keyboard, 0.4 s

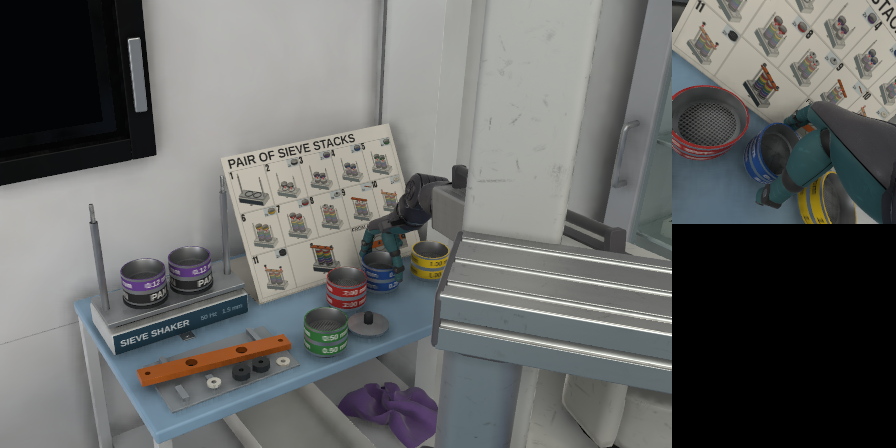R 108 761 1337, 0 100 0, -55 0 84, 93, tips 15 -10 122, 24 103 119, 6 105 123, -8 31 78, -18 32 70. Base. Camera 814, 1 45 89, 100 -2 0

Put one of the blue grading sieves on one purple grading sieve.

> x12 thumb 0 9 0 index 0 -9 3 middle 0 -11 0
